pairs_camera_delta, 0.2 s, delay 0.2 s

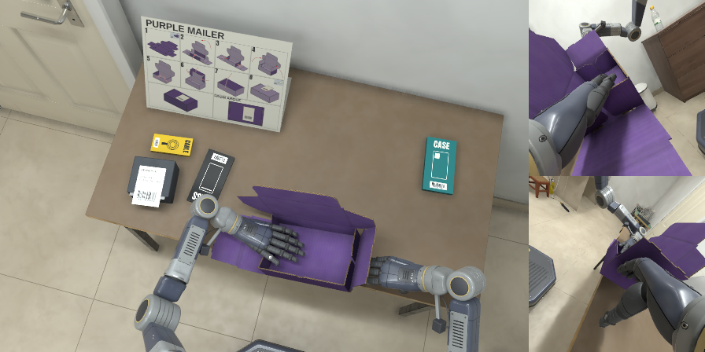R 296 272 1350, -17 27 95, -95 -29 -9, 96, tips 15 -10 124, 21 103 125, 4 103 125, -13 103 122, -27 97 106. L 20 219 1495, 46 54 71, -81 -7 58, 29, tips 51 -104 77, 27 -144 97, 4 -153 102, -18 -145 98, -40 -124 83. Base. Camera 2279, -1 -32 -95

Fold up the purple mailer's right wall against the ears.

R: position x=-22 y=-8 z=+15 rotation rx=+0.7 ry=-4.2 rz=+1.3 grip=-34 thumb thumb_x=+0 thumb_y=+21 thumb_z=+1 index index_x=+0 index_y=-17 index_z=+0 middle middle_x=+0 middle_y=-17 middle_z=+0 ring ring_x=+0 ring_y=-21 ring_z=+0 little little_x=+0 little_y=-12 little_z=+3 | L: position x=+1 y=+4 z=+4 rotation rx=-1.1 ry=-1.0 rz=+0.3 grip=+1 thumb thumb_x=-1 thumb_y=+1 thumb_z=+1 index index_x=+0 index_y=+0 index_z=+0 middle middle_x=+0 middle_y=+0 middle_z=+0 ring ring_x=+0 ring_y=+1 ring_z=+0 little little_x=+0 little_y=+1 little_z=+1 | base forward=+0 left=+0 turn_left=+0.0
